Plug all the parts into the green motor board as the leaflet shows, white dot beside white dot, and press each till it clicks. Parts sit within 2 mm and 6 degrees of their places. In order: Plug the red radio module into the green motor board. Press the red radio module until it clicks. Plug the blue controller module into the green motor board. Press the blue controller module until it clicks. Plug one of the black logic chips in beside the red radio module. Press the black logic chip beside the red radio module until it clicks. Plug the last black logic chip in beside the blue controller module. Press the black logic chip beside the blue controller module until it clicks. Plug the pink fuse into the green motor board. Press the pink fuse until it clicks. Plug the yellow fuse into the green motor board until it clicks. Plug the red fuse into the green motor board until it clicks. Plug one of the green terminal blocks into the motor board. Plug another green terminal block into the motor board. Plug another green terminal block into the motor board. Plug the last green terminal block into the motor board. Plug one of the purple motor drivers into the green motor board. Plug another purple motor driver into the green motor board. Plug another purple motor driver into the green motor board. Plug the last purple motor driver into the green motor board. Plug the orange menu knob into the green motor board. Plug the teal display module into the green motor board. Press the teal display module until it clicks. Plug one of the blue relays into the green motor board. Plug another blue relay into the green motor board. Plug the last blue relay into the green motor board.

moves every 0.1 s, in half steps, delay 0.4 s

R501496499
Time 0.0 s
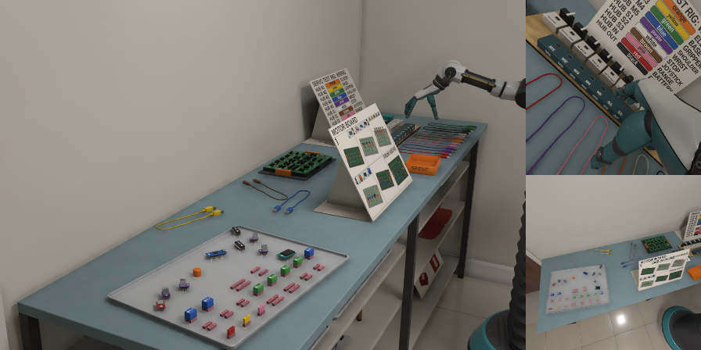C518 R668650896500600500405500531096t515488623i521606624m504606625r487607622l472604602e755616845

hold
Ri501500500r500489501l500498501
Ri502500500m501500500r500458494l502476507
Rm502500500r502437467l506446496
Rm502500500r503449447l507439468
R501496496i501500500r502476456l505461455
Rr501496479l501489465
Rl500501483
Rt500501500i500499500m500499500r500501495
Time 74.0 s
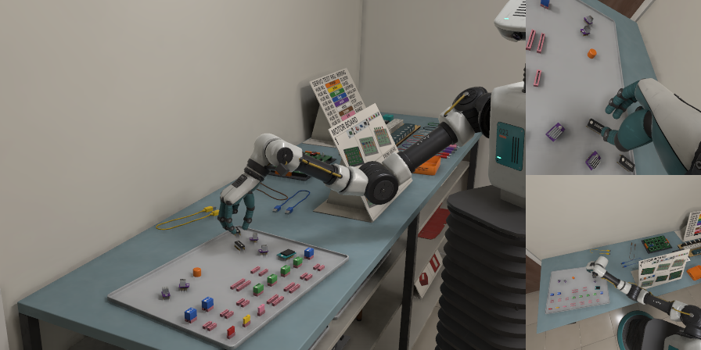C518 R482665638501600501410501455021t515529624i523565626m506565625r490540566l479539560e577642661

hold
hold
R500496500
R499496501
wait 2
R503494500
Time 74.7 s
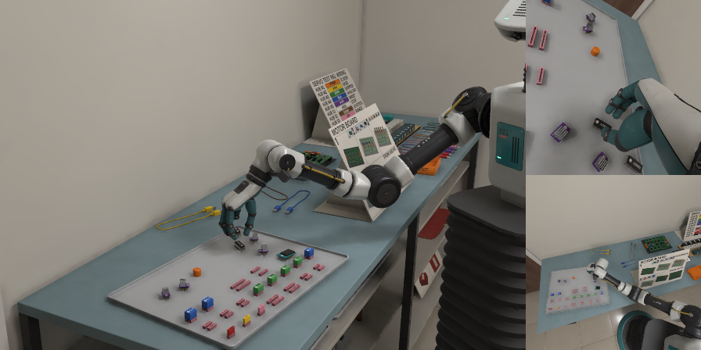C518 R482667638500600500410500456021t515529624i523565626m506565625r490540566l479539560e578643661

hold
R503498500
R504512501
R506526503499502501500
R506530503
R503524500
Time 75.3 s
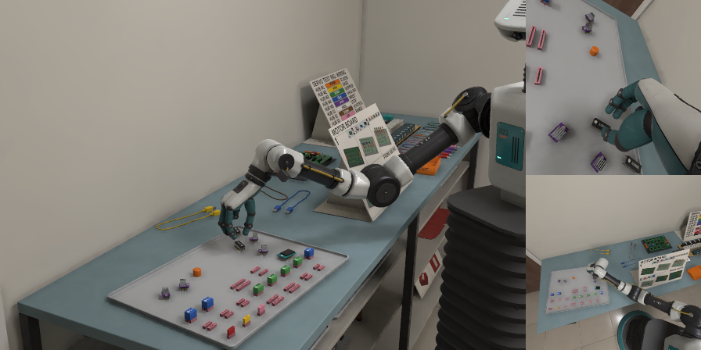C518 R482667638500600500410500456021t515529624i523565626m506565625r490540566l479539560e578643661

R503516500
R503512497
hold
hold
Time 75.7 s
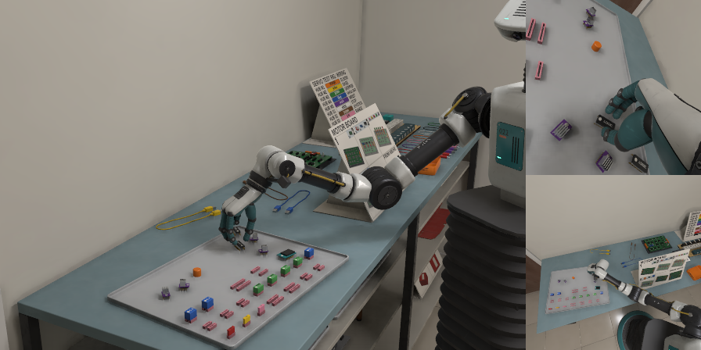C518 R482672639500600500410500457021t515529624i523565626m506565625r490540566l479539560e579645662

R503496500
hold
hold
Rt500505500i500494500m500495500
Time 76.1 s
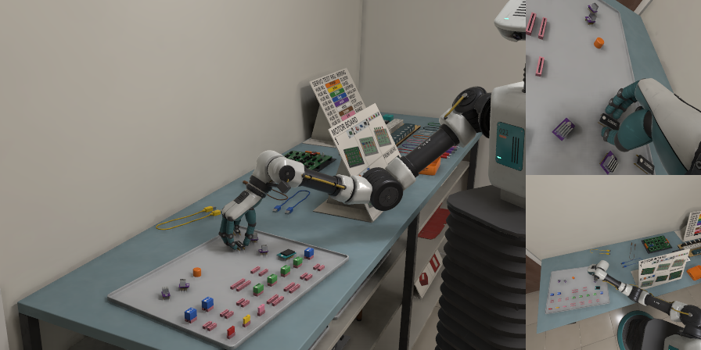C518 R482674638500600500410500457021t515529624i523565626m506564625r490540566l479539560e580646662

hold
Ri500494500m500495500
Ri500495500m500495500
Rt500504499i500497499m500498499r500500499l500500499
Rt501507498i499497498m500497498r500500497l500500497
R503494500t501508497m500498498
R503490500t501509498i499495499m500496499r500500497l501500497
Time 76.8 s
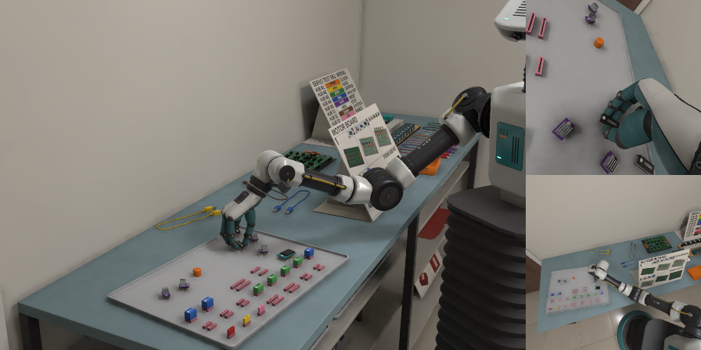C518 R482674638500600500410500457012t515532625i524559626m506560626r490540566l479539560e580646662

R503484500m500496499r500500497l501501497
R503476500r500500497
R499464501501500499500
R493448505t500508498r500501498l500500498
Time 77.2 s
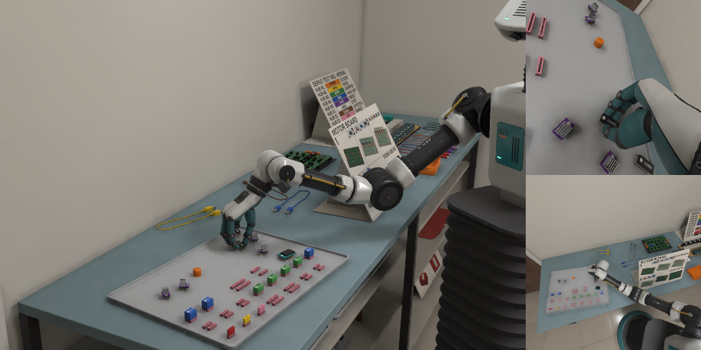C518 R482674638500600500410500457011t515533624i523559625m506559625r490540563l479539557e580646662

R487430515503498494500
R480412531502498491500
R477398546501500490500r499501498l500501499
R477394558501502490500
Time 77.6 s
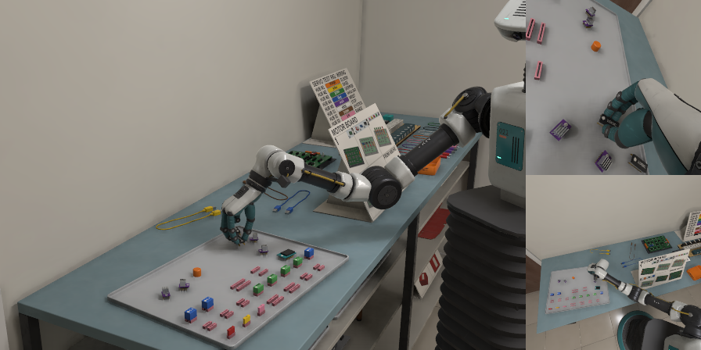C518 R481667639501600500410501457010t515533625i524558626m507559626r490540560l479540554e578643662

R483394566498502490500
R489398571495504490500r500501499
R494402581494506492500
R499408585493508493500
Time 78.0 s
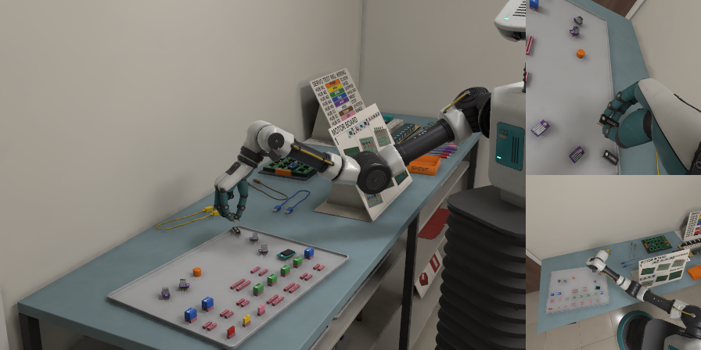C518 R477651647506600501410506456010t515533625i524558626m507559626r490541558l479541553e569630664

R504412590491508495500
R509416594491510495500
R513420598490512496500
R518424600489512498500
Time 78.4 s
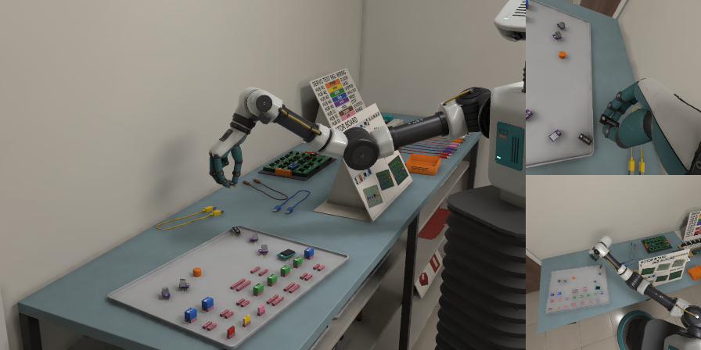C518 R475633661512599497409510459010t515533625i524558626m507559626r490542557l478541552e563615671

R522428601489514498500
R526432605486514498500t502508497
R531438606487516499500
R535442607486516501500
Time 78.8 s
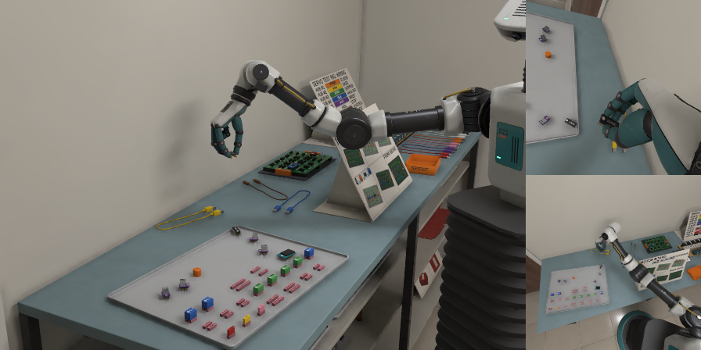C518 R477619680514598489407510465010t515533625i524558626m507559626r490542557l479541552e562605682

R538444607487518502500
R542448606486518504500
R543454596489518503500
R540462584492516503500
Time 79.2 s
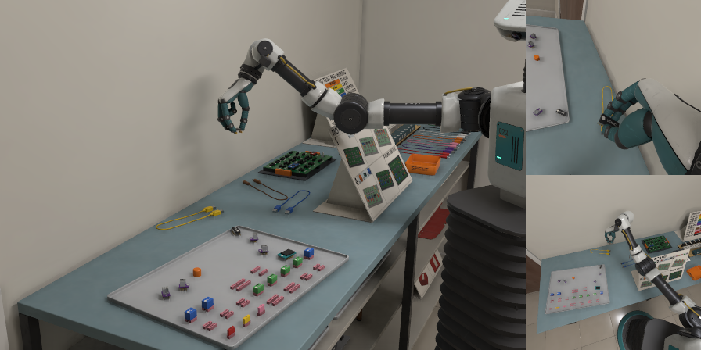C518 R482607700514597479404508474010t516533624i524558626m507559626r490542557l479541552e563598694

R530472559493512502500
R517484529
hold
hold
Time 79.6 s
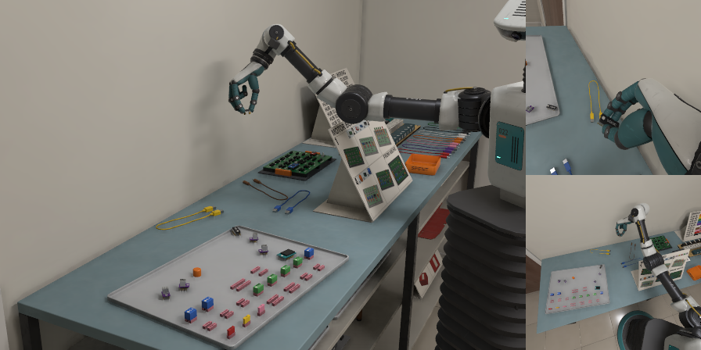C518 R489598720508595470401504486010t516533624i524558626m507559626r490542557l479541552e567594706

R506498497
hold
hold
hold
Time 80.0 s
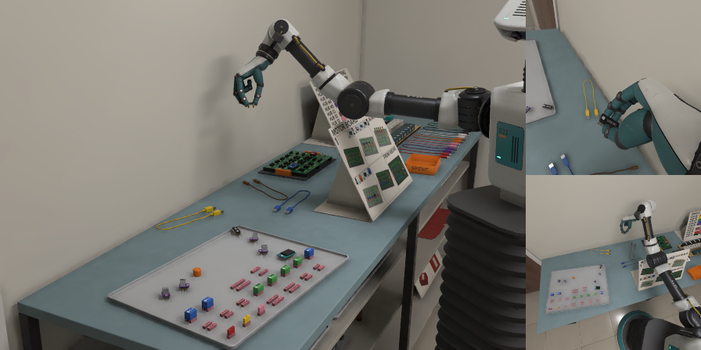C518 R490597722508595469401504487010t516533624i524558626m507559626r490542557l479541552e568593708

hold
R507496495
hold
hold
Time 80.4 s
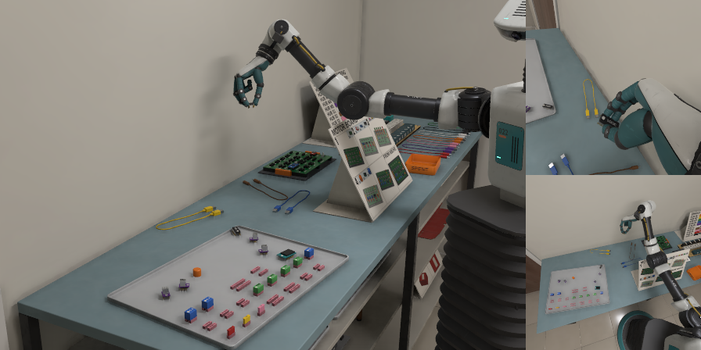C518 R490597722508595469401504487010t516533624i524558626m507559626r490542557l479541552e569593708

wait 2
B498498499
B495494496
B491489493
R507498504 B487484491
Rt500507498 B482479489
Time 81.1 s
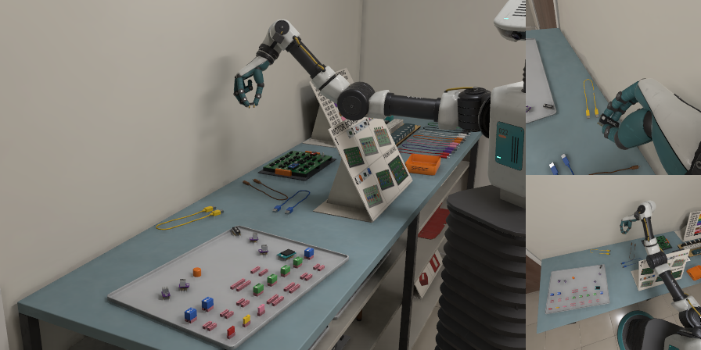C518 R490597722508595469401504487010t516533624i524558626m507559626r490542557l479541552e569594709

B479476486
B477473484
B474470482
B472468481
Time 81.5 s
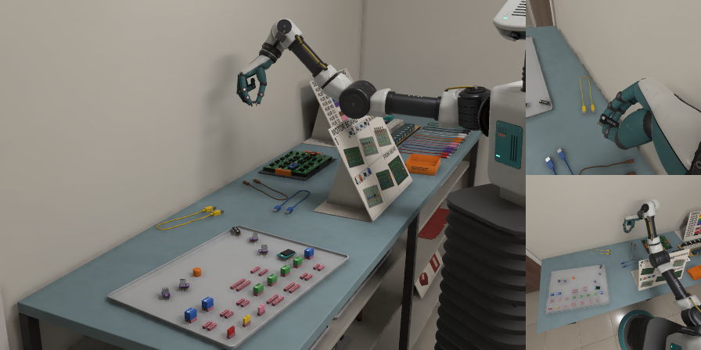C518 R494597732507595469401504489010t516533624i524558626m507559626r490542557l479541552e573594720

B471467480
B470465479
B470465479
B469464479
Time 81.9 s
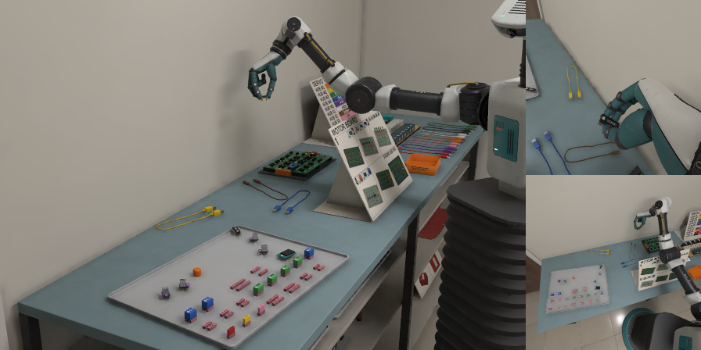C518 R505598758505595468400504495010t515533624i524558626m507559626r490542557l479541552e582594739

B470465480
B471467481
B473469482
B476472483
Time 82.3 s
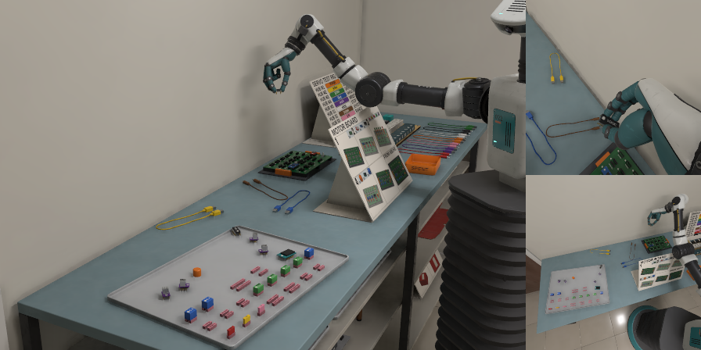C518 R516598783504595468400504500010t515533624i524558626m507559626r490542557l479541552e594594763

B478474485
B481478487
B485482490
B488486492
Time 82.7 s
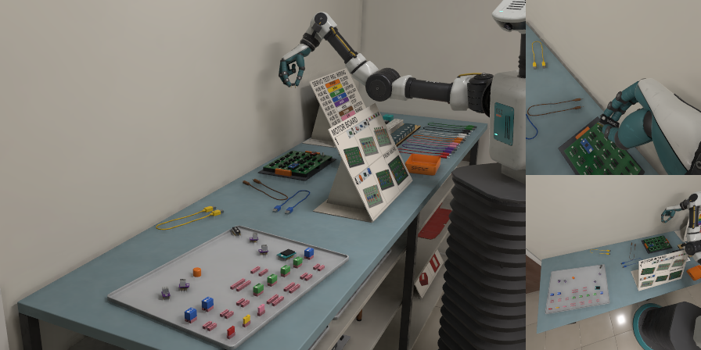C518 R530597809502595468400504505010t515533624i524558626m507559626r490542557l479541552e606594783

Rt502507499m499496498 B492491495
hold
hold
hold
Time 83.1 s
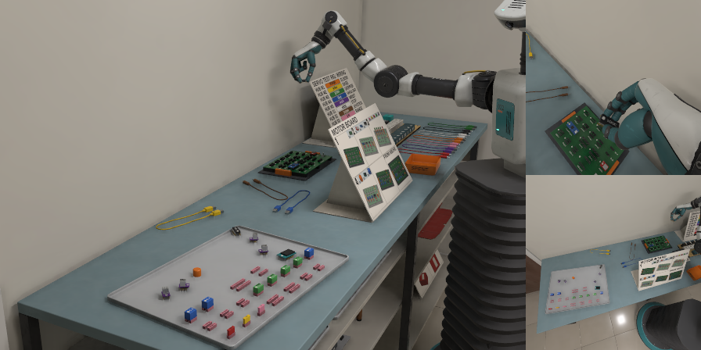C518 R539597825501595468400504509010t515533624i524558626m507559626r490542557l479541552e613594795

hold
hold
Rt500508498m500497499
hold
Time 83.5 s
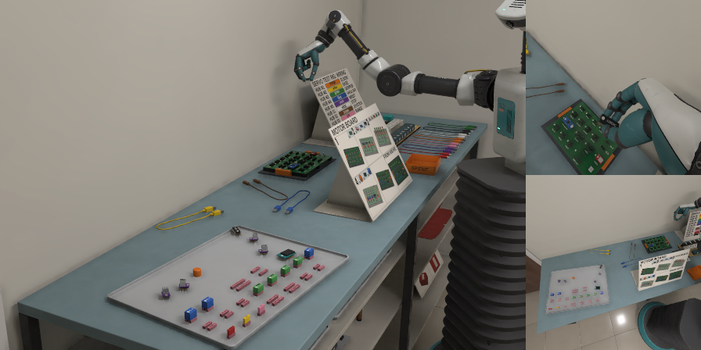C518 R541597827501595468401504509011t516533625i524558626m506558625r490542557l479541552e615594797

hold
hold
R506522508501506501500
R507550522503512500500
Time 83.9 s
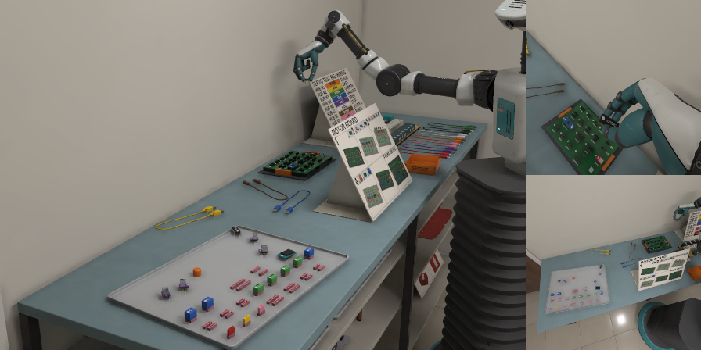C518 R541597827501595468401504509011t516533625i524558626m506559625r490542557l479541552e615594797

R509582532507520498500
R507596528511524497500
R508608515515526495500
R506610503518526495500
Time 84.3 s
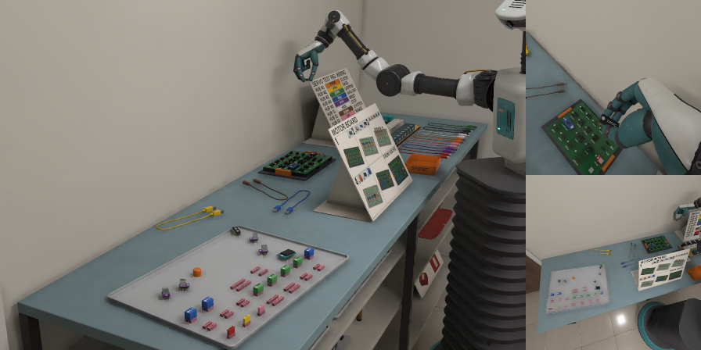C518 R541600828500595468401503512010t515533625i524558626m506559625r490542557l479541552e617599799

R505612491519524493500
R503614484521524495500
R506618478521522498500
R507616474520518502500
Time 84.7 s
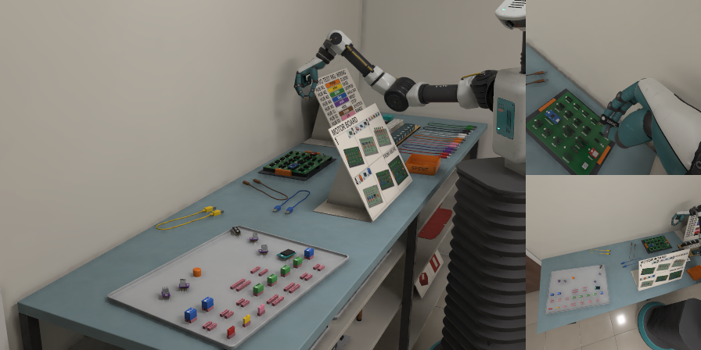C518 R542619834498597476404505527010t515533625i524558626m506559625r490542557l479541552e629614808

R511608473517514505500
R511600473516512506500
R510580477512508505500
R508560483507504504500
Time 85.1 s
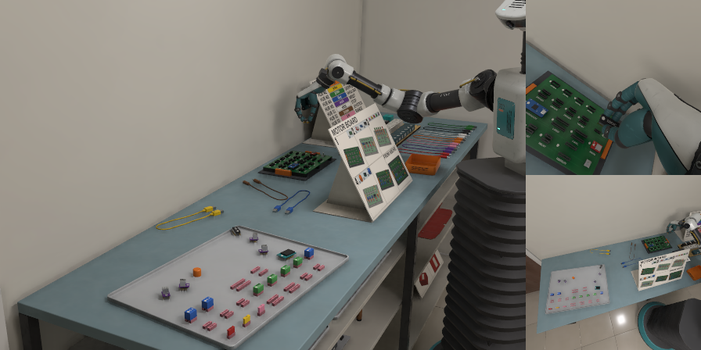C518 R542642831498599490409503542010t515533625i524558626m506559625r490542557l479541552e641624811

R505532491503502503500
hold
R503498497501500501500
hold
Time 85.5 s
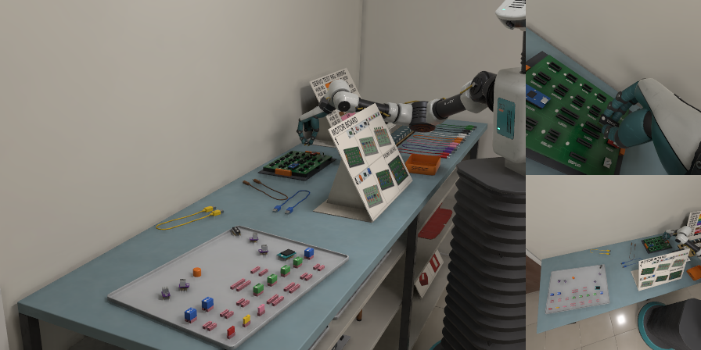C518 R543660827494600499412495548010t515533625i524558626m506559625r490542557l479541552e647633810

hold
R503496500
R503500500
R501508501500500497500
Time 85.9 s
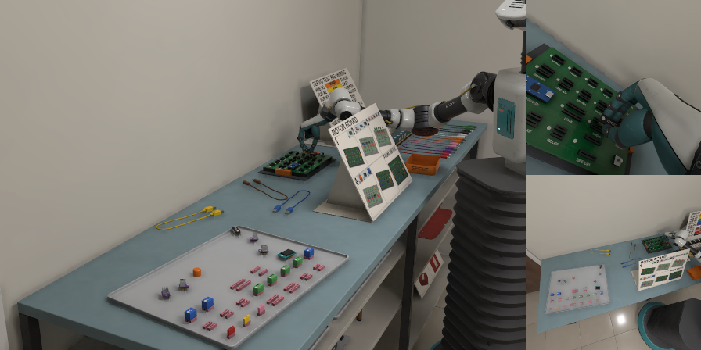C518 R544663827493600501413494548010t515533625i524558626m506559625r490542557l479541552e648634810

R500514500
R500514500
R501510499499502499500
hold
R501500499
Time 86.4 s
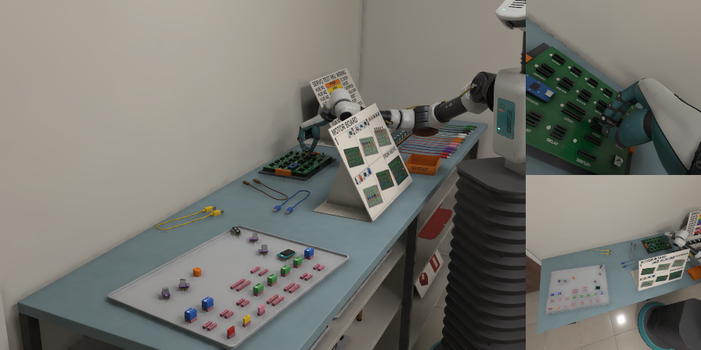C518 R544664827494600501413495548010t515533625i524558626m506559625r490542557l479541552e647635808

R501500499
R501502499
hold
R504500498
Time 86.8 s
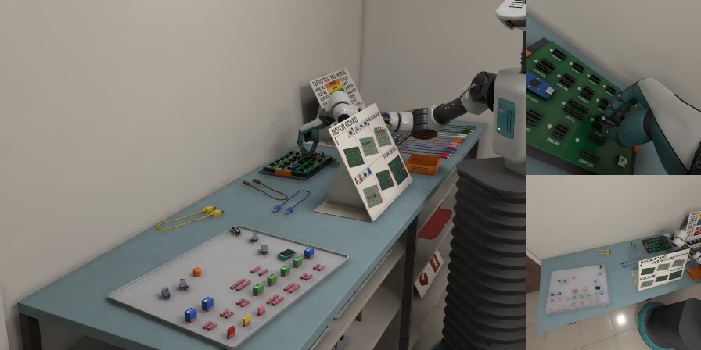C518 R543667827495600500413496549010t515533625i524558626m506559625r490542557l479541552e647636807

R504500498t500508497m500498499
R503502500
hold
hold
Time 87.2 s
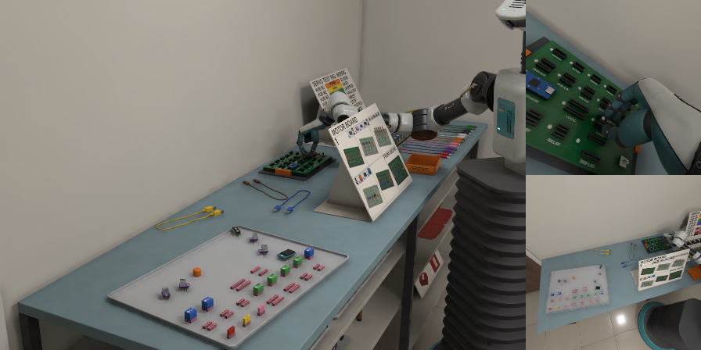C518 R543668827495600500413496549010t515533625i523558626m506558625r490542557l479541552e647637807

hold
Rt500504499i500498499m500498499
Rt500501500i500499500m500499500
Rt500498500i500502500m500502500
